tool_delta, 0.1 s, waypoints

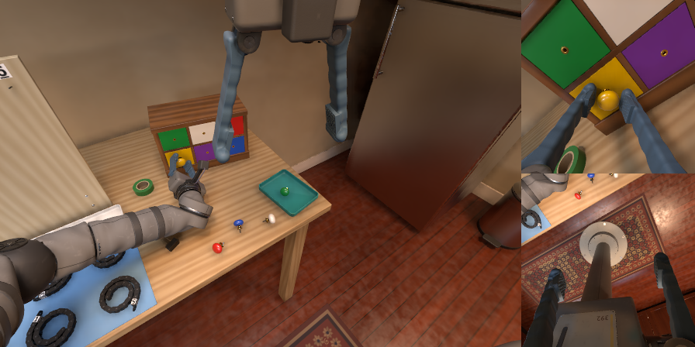R 24 175 238, 0 100 0, 96 0 27, 124. L -262 560 625, -37 14 92, 66 74 15, 34. Camera 1430, 0 70 71, 100 0 0

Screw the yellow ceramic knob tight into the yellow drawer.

L500501499498501409500
